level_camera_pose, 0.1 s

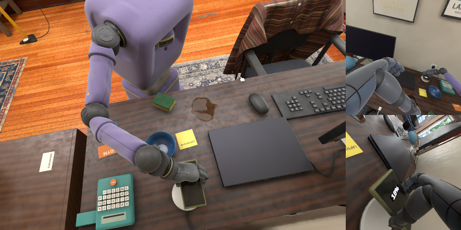R 4 628 101, 9 93 -35, 99 -5 14, 66, tips 16 -2 106, 26 80 106, 7 80 106. L 167 260 644, -60 64 -49, -67 -6 74, 83, tips 17 11 104, 26 -92 107, 7 -92 107. Camera 713, -8 87 50, 100 9 0
R501657275509593465599495514066t500500500i500500500m500500500 L542565411440564451433494574083t500500500i500500500m500500500

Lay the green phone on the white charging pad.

R498664270510593465599495515052t506542495i500469494m500484499 L542565411440563451433494574083
